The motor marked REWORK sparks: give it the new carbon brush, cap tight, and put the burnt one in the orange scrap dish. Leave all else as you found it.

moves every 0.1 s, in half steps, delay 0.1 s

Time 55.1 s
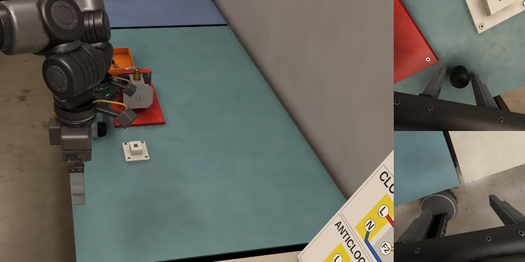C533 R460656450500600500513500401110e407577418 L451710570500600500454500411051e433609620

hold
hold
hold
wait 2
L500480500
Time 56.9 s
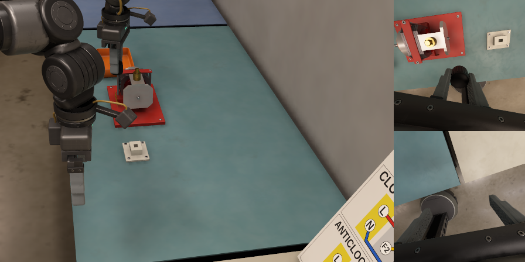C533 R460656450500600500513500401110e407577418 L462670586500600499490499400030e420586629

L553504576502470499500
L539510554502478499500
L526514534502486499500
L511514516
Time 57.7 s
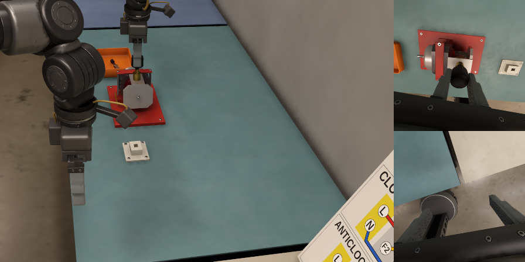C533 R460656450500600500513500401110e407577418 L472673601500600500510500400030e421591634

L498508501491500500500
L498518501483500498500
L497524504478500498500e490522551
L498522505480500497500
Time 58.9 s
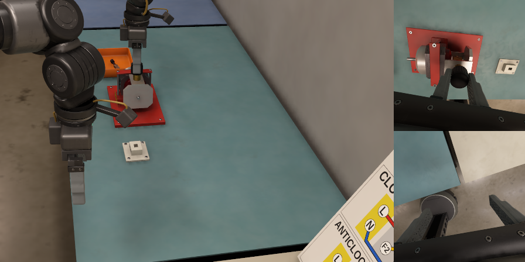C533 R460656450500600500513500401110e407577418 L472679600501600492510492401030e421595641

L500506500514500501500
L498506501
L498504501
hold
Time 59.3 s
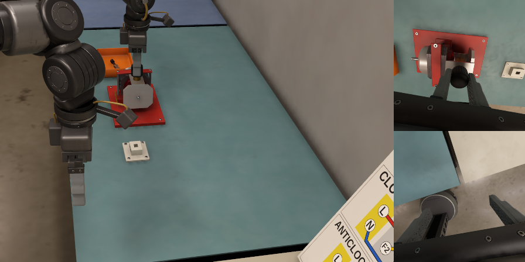C533 R460656450500600500513500401110e407577418 L472680600500600500510500400030e423594635

hold
L498502501500546500500
L500502500500594500500e494482490
L500502500500622500500
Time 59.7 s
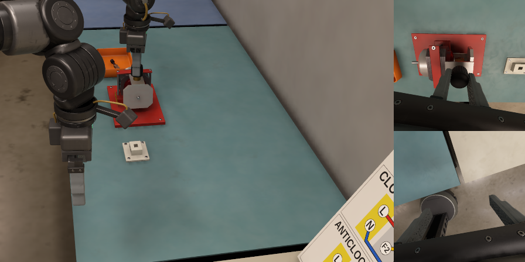C533 R460656450500600500513500401110e407577418 L472680600500600500481500402030e422593634

L500502500500624500500e496488493
L498502501500622500500
L497502499500622500500e500500500
L497502499500622500500
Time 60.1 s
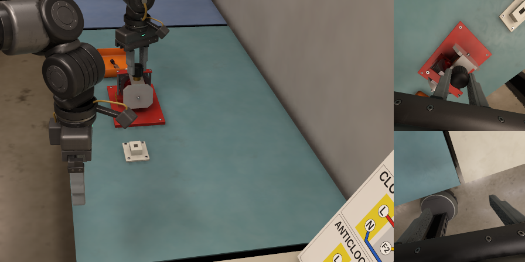C533 R460656450500600500513500401110e407577418 L472680600500600500414500449030e421591633

L497502499501622502500e503504501
L497502499501622502500
L497502499500622500500e503504501
L497502499500622500500
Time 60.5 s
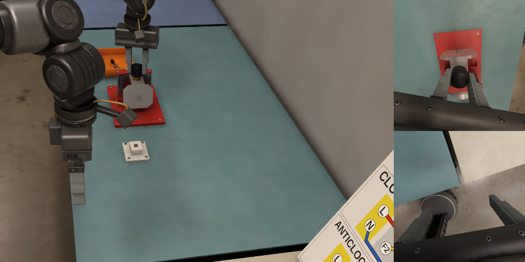C533 R460656450500600500513500401110e407577418 L472680600500600500402500519030e422591633

L497502499501622502500e502504499
L497502499500622500500e503504501
L497502499500624500500e501502502
L497502499500624500500e502502499
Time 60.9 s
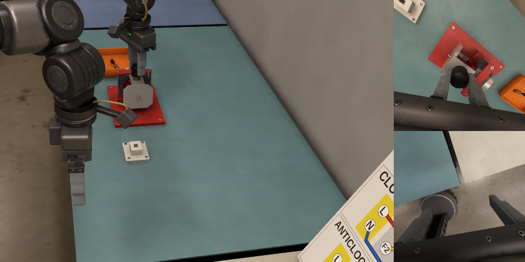C533 R460656450500600500513500401110e407577418 L473681600500600500448500585030e421591633

L497502499500624500500e500500500
L496502500500622500500e502506503
L496502500500622500500
L496502500500624500500e501502502
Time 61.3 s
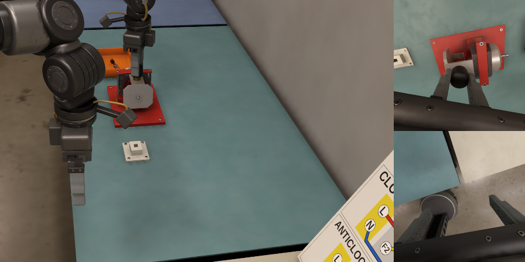C533 R460656450500600500513500401110e407577418 L473681600500600500529500596030e422591633

L496502500500624500500e503502501
L497502502500624500500e502506503
L497502502500622500500
L497502502500622500500e500500500
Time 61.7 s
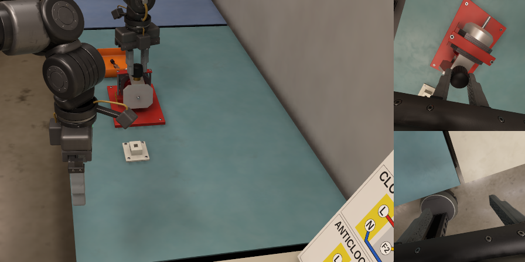C533 R460656450500600500513500401110e407577418 L472681600500600500591500542030e422591633

L498502501500622500500e500500500
L498502501500622500500e502504503
L498502501500616500510
L498502501500576500508
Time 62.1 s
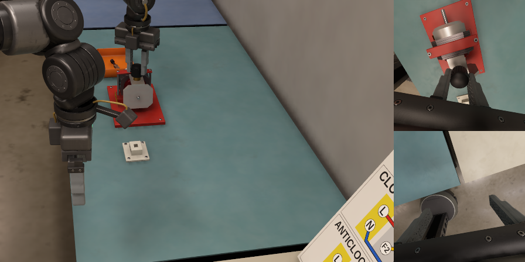C533 R460656450500600500513500401110e407577418 L472681600500600500592500462030e422591633

L498500501500534500500
hold
L500500500500492500500
L500500500500452500500
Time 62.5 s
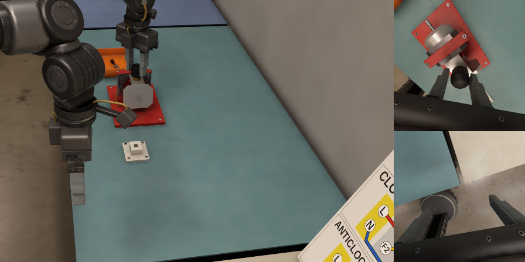C533 R460656450500600500513500401110e407577418 L472681600500600500581500441038e421590632

L500500500500410500500
L500500500500384500500
L501500502500378500500
L501500502500378500500
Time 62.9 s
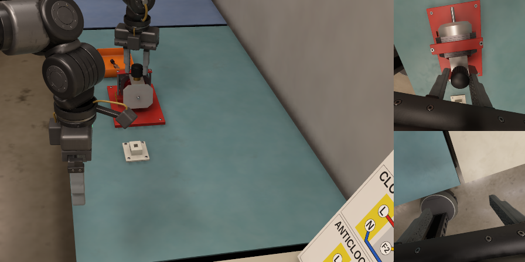C533 R460656450500600500513500401110e407577418 L472681600500600500600500497038e422593634

L500500500502378499500e505516509
L497500499502378499500e501504502
L497498499500376500500e500500500
L500498500500378500500e499498498
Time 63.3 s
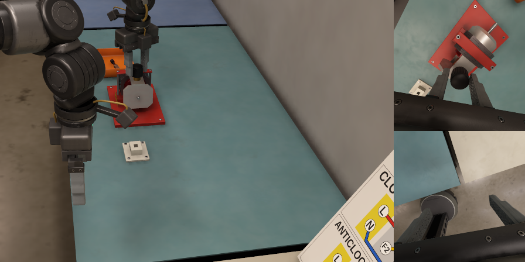C533 R460656450500600500513500401110e407577418 L472681600500600500569500572038e423596636

L501498502500376500500e500500500
L501500502500376500500e499498498
L500500500500378500500e500500500
L499500498500378500500e500498500
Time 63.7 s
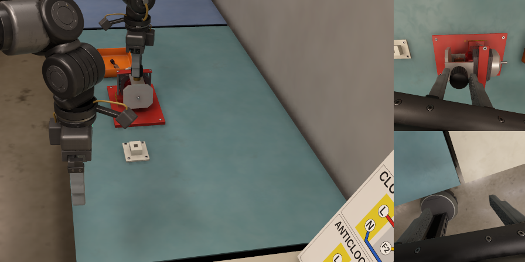C533 R460656450500600500513500401110e407577418 L472681600500600500492500600038e423596636

L499500498500378500500e501502502
L498500501500378500500e500498500
L499500503500378500500e500500500
L500498500500376500500e499498498
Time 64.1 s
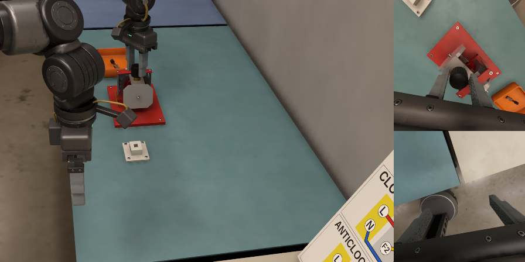C533 R460656450500600500513500401110e407577418 L472681600500600500421500562038e423596636

L500500500500376500500e500502500
L500498500500376500500e499498498
L500500500500378500500e500500500
L500500500500378500500e499498498
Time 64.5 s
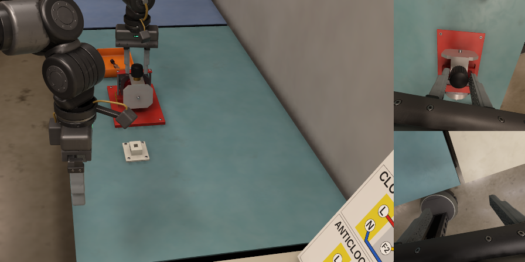C533 R460656450500600500513500401110e407577418 L472681600500600500404500472038e423596636

L500500500500378500500e502502499
L498498501500378500500e500498500
L498500501500378500500
L500500500500378500500e500500500
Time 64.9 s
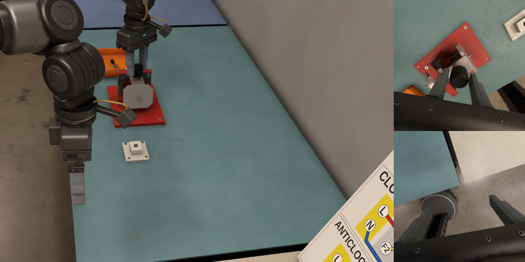C533 R460656450500600500513500401110e407577418 L472680600500600500447500415038e423596636

L500500500500384500500
L500498500500424500500e500500500
L500500500500466500500
L500500500
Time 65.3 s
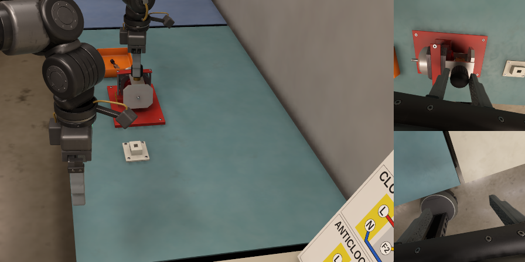C533 R460656450500600500513500401110e407577418 L472681600500600500509500400038e424597636

L500500500500500500483
hold
hold
hold
hold
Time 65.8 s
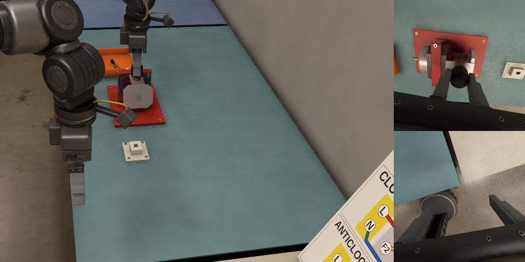C533 R460656450500600500513500401110e407577418 L472681600500600500510500401031e424596636

hold
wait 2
L498500501500546500500
L498500501500594500500e492480493
L498500501500622500500
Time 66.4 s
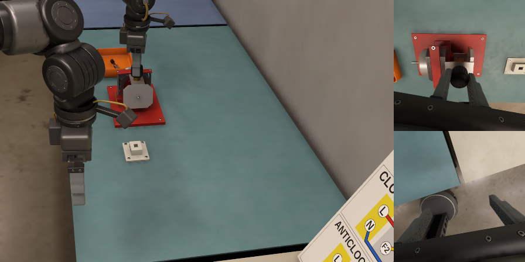C533 R460656450500600500513500401110e407577418 L472681600500600500491500400030e423596636

L500500500500622500500
L499500498498622501500
L499500498500622500500
L497500499500622500500
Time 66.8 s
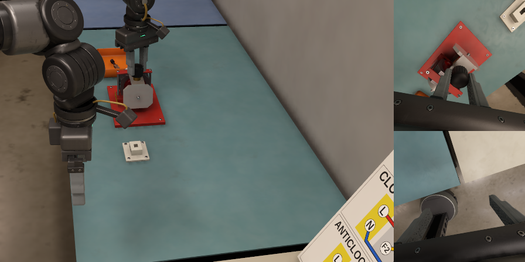C533 R460656450500600500513500401110e407577418 L472681600500600500414500448030e422591633

L497500499501622502500e499498498
L497500499501624502500
L497500499501622502500e502506503
L497500499500622500500
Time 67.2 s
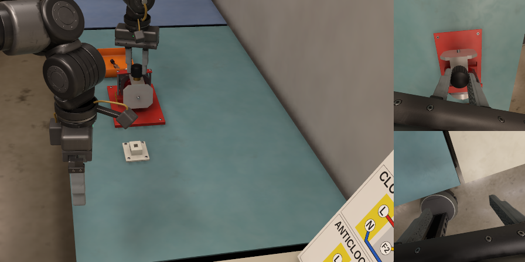C533 R460656450500600500513500401110e407577418 L472681600501600500404500529030e421591633

L497500499501622502500e502502499
L497500499501624502500e502504499
L497500499501624502500
L497500499501624502500e501500497
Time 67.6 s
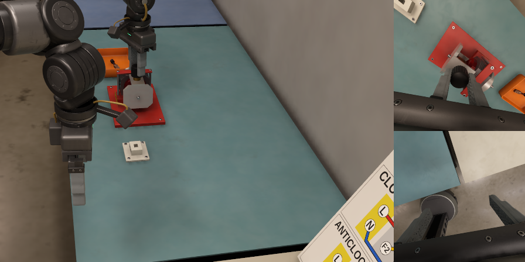C533 R460656450500600500513500401110e407577418 L473681600500600500458500591030e421591633

L496500500500622500500
L496500500501622502500e502506503
L496500500501622502500
L496500500500622500500e503504501
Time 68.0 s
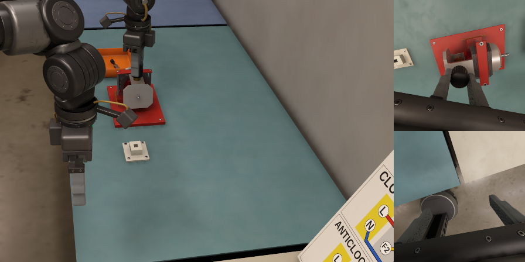C533 R460656450500600500513500401110e407577418 L473681600500600500529500596030e421591633

L496500500500622500500e502500499
L497500502500624500500e503504501
L497500502500624500500
L497500502500622500500e500500500
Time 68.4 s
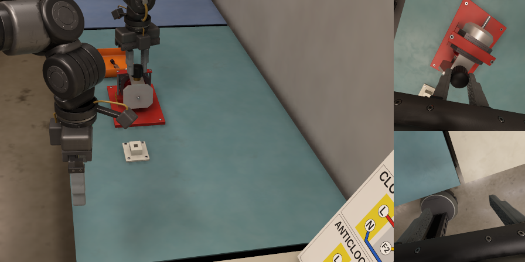C533 R460656450500600500513500401110e407577418 L472681600500600500591500542030e422591633

L498500501502620499500e502504503
L498500501500622500500
L498500501500614500510
L498500501500576500508e496494497
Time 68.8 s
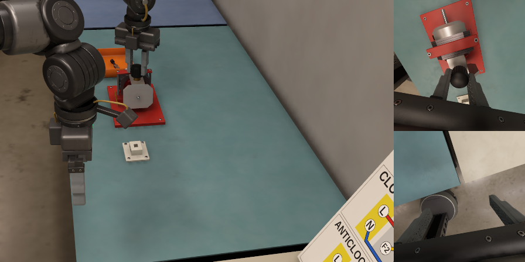C533 R460656450500600500513500401110e407577417 L472681600499600500592500462030e422591633

L498500501500534500500
hold
L500500500500492500500
L500500500500452500500
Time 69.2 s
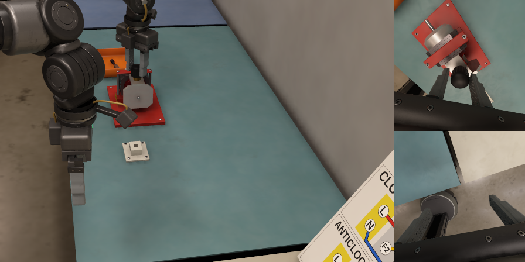C533 R460656450500600500513500401110e407577418 L472681601499600500581500441038e421590632

L500500500500410500500
L500500500500384500500
L501500502502378499500
L500500500502378499500
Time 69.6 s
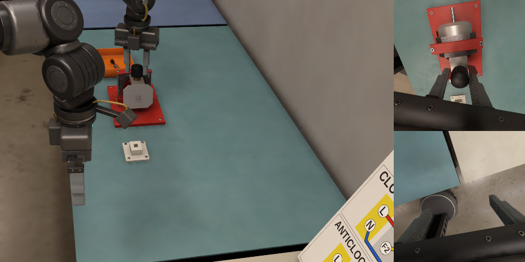C533 R460656450500600500513500401110e407577418 L472681600500600500600500507038e423594635

L500500500500376500500e505516509
L497500499500376500500e500504504
L498498501500378500500e499500503
L500498500500378500500e498498501
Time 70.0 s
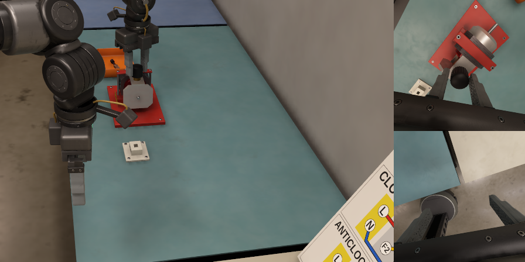C533 R460656450500600500513500401110e407577418 L472681600500600500561500579038e423596636

L500500500500378500500e500500500
L500500500500378500500e499498498
L500500500500378500500e500500500
L500500500502376499500e499498498
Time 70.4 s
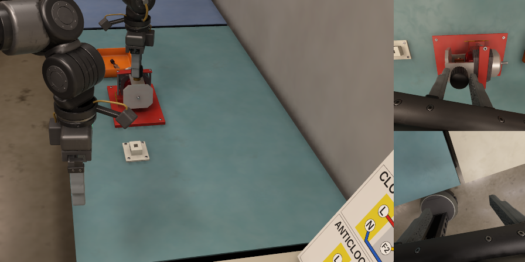C533 R460656450500600500513500401110e407577418 L472681600500600500483500598038e423596636

L500500500500376500500e500500500
L498500501500378500500e499498498
L500500500500378500500
L500500500500378500500e501498497
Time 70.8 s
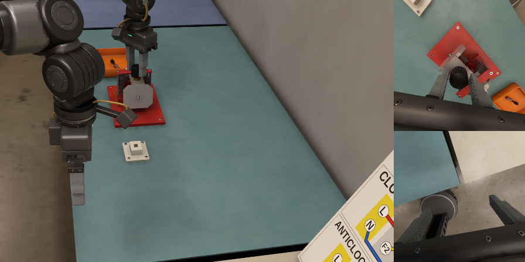C533 R460656450500600500513500401110e407577418 L472681600500600500421500561038e423596636

L500500500500376500500
L498498501500378500500e499494498
L498500501500378500500e500500500
L500498500500378500500e498494497
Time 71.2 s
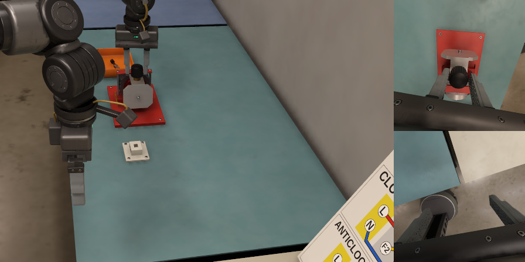C533 R460656450500600500513500401110e407577418 L472681600500600500402500482038e423596636

L500500500500378500500e500502500
L500500500500376500500e499498498
L500500500500376500500
L500500500500378500500e500500500
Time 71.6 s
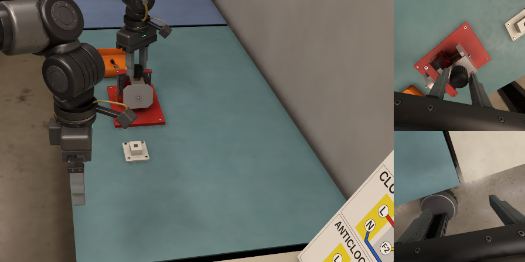C533 R460656450500600500513500401110e407577418 L472681600500600500447500415038e423596636

L500500500500384500500
L498500501500424500500e501500502
L500500500500466500500
hold
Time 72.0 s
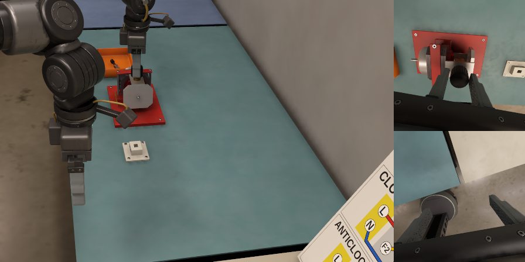C533 R460656450500600500513500401110e407577418 L472681600500600500509500400038e424597636

L500500500500500500483
hold
hold
hold
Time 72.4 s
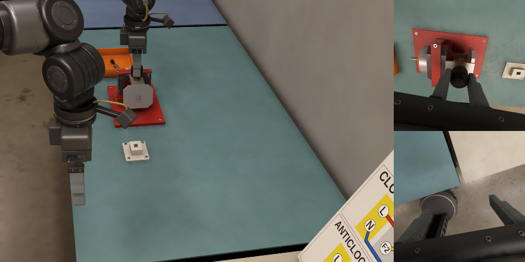C533 R460656450500600500513500401110e407577417 L472681600500600500510500401031e424597636

hold
hold
L500500500500546500500
L500500500500594500500
L500500500500620500500e490476490
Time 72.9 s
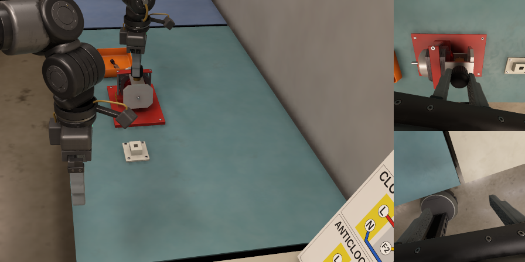C533 R460656450500600500513500401110e407577417 L472681600500600500491500400030e424596636

L500500500500622500500
L499500498500622500500
L499500498498622501500
L499500498500622500500e498492497
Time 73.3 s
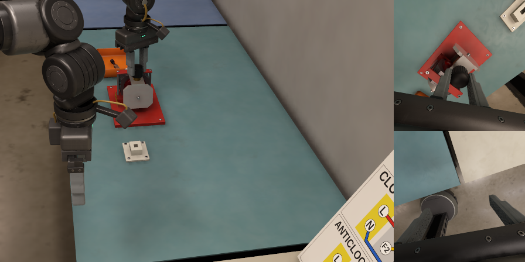C533 R460656450500600500513500401110e407577418 L472681600500600500420500439030e422592634

L497500499500624500500e501502502
L497500499501624502500
L497500499501622502500e500502500
L497500499500622500500
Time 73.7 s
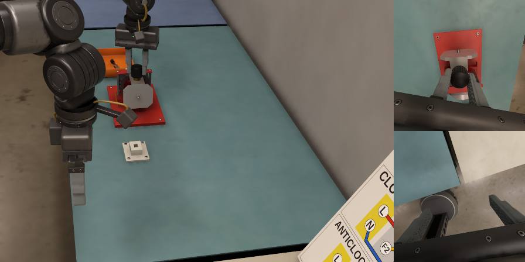C533 R460656450500600500513500401110e407577418 L472681601500600500402500519030e422591633

L497500499500622500500e502502499
L497500499501624502500e502502499
L497500499501622502500
L497500499500622500500e500500500
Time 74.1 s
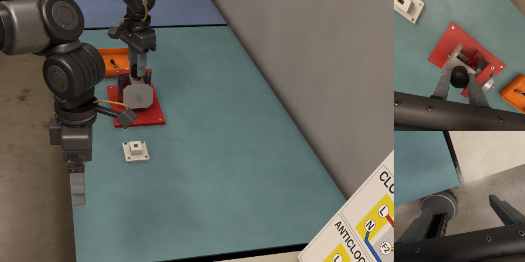C533 R460656450500600500513500401110e407577418 L473681600500600500458500591030e422591633

L496500500500622500500e500500500
L496500500500622500500e502506503
L496500500500622500500
L496500500500622500500e502502499
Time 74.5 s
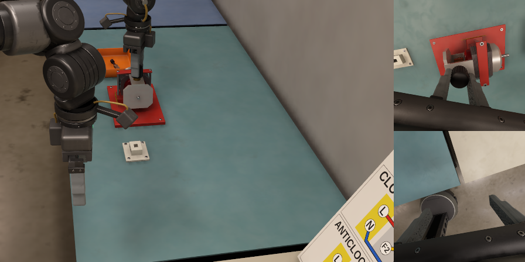C533 R460656450500600500513500401110e407577418 L473681600500600500529500596030e422591633

L496500500502622499500e502502499
L497500502500622500500e502506503
L497500502500622500500
L497500502500624500500e500500500
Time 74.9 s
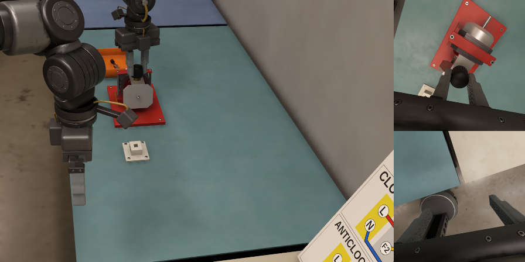C533 R460656450500600500513500401110e407577418 L472681600500600500594500533030e422591633

L497500502500622500500
L498500501500622500500e502504503
L498500501500614500510
L498500501500576500508
